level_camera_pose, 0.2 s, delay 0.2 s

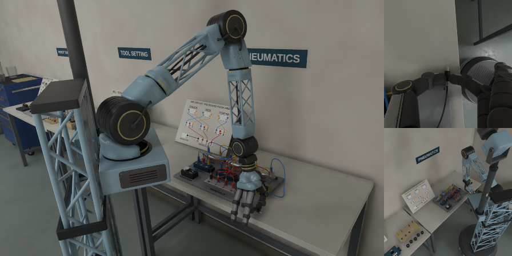R 225 774 988, 14 96 -26, -76 -6 -65, 5, tips 0 -16 158, 30 110 169, 0 12 160, -30 111 167. Camera 795, -2 37 93, 100 6 0
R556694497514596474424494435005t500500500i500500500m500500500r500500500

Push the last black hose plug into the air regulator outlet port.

R556683497514596474424494435000t500506496i500491505m500489494r500490507
